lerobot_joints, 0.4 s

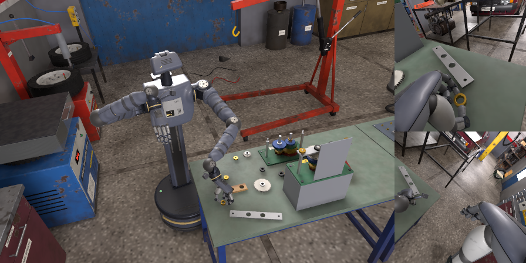R joints 116 39 -77 108 -96 99 -112, 493 -128 411, 0 0 -100, 100 0 0, 96, tips 15 -12 123, 21 106 124, 4 106 125, -13 107 122, -28 104 102. L joints 71 16 -91 69 30 -69 125, 711 71 24, 32 -30 -90, -67 -74 0, 11, tips 17 -29 106, 17 -65 108, 7 -44 66, -10 -41 59, -21 -41 53. Torso joints 715. Base. Camera 1597 -272 1230, -77 21 -60, 33 94 -9
{"right_j1.pos": 116.4, "right_j2.pos": 39.3, "right_j3.pos": -76.6, "right_j4.pos": 108.3, "right_j5.pos": -95.6, "right_j6.pos": 98.8, "right_j7.pos": -112.3, "right_grip.pos": 100, "right_thumb_x.pos": 14.9, "right_thumb_y.pos": -12.1, "right_thumb_z.pos": 123.1, "right_index_x.pos": 21.1, "right_index_y.pos": 105.6, "right_index_z.pos": 124.2, "right_middle_x.pos": 3.9, "right_middle_y.pos": 106.3, "right_middle_z.pos": 125.3, "right_ring_x.pos": -12.5, "right_ring_y.pos": 106.7, "right_ring_z.pos": 121.6, "right_little_x.pos": -28.2, "right_little_y.pos": 104.4, "right_little_z.pos": 102.2, "left_j1.pos": 71.4, "left_j2.pos": 15.9, "left_j3.pos": -91.0, "left_j4.pos": 68.7, "left_j5.pos": 30.1, "left_j6.pos": -68.7, "left_j7.pos": 124.8, "left_grip.pos": 11, "left_thumb_x.pos": 17.5, "left_thumb_y.pos": -28.9, "left_thumb_z.pos": 105.9, "left_index_x.pos": 17.4, "left_index_y.pos": -65.2, "left_index_z.pos": 107.9, "left_middle_x.pos": 6.5, "left_middle_y.pos": -43.7, "left_middle_z.pos": 66.1, "left_ring_x.pos": -10.2, "left_ring_y.pos": -41.3, "left_ring_z.pos": 58.7, "left_little_x.pos": -21.3, "left_little_y.pos": -40.7, "left_little_z.pos": 53.3, "t1.pos": 715.3, "forward.pos": 0.0, "left.pos": 0.0, "turn_left.pos": 0.0}

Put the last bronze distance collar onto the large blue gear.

{"right_j1.pos": 116.5, "right_j2.pos": 39.3, "right_j3.pos": -76.6, "right_j4.pos": 108.2, "right_j5.pos": -95.5, "right_j6.pos": 98.9, "right_j7.pos": -112.4, "right_grip.pos": 100, "right_thumb_x.pos": 14.9, "right_thumb_y.pos": -12.0, "right_thumb_z.pos": 123.1, "right_index_x.pos": 21.1, "right_index_y.pos": 105.6, "right_index_z.pos": 124.3, "right_middle_x.pos": 3.9, "right_middle_y.pos": 106.3, "right_middle_z.pos": 125.3, "right_ring_x.pos": -12.6, "right_ring_y.pos": 106.7, "right_ring_z.pos": 121.6, "right_little_x.pos": -28.2, "right_little_y.pos": 104.3, "right_little_z.pos": 102.2, "left_j1.pos": 74.2, "left_j2.pos": 33.5, "left_j3.pos": -89.6, "left_j4.pos": 89.4, "left_j5.pos": 32.6, "left_j6.pos": -73.3, "left_j7.pos": 123.4, "left_grip.pos": 0, "left_thumb_x.pos": 18.5, "left_thumb_y.pos": -34.9, "left_thumb_z.pos": 104.0, "left_index_x.pos": 18.4, "left_index_y.pos": -60.2, "left_index_z.pos": 105.8, "left_middle_x.pos": 6.5, "left_middle_y.pos": -44.7, "left_middle_z.pos": 64.1, "left_ring_x.pos": -10.2, "left_ring_y.pos": -42.3, "left_ring_z.pos": 56.7, "left_little_x.pos": -21.3, "left_little_y.pos": -41.7, "left_little_z.pos": 51.3, "t1.pos": 713.7, "forward.pos": 0.0, "left.pos": 0.0, "turn_left.pos": 0.0}
